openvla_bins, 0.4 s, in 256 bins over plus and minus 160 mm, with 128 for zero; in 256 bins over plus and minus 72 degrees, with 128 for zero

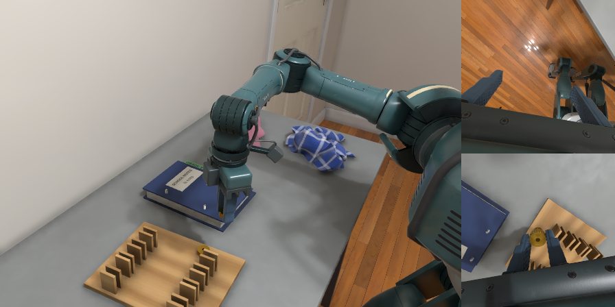R -10 112 811, -7 85 52, 35 51 -78, 25. L 226 249 294, -7 85 52, -8 -53 85, 110. Base. Camera 645, 7 -85 -52

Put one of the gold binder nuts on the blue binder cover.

106 80 174 128 120 123 49 128 128 128 128 128 128 255 128 128 128
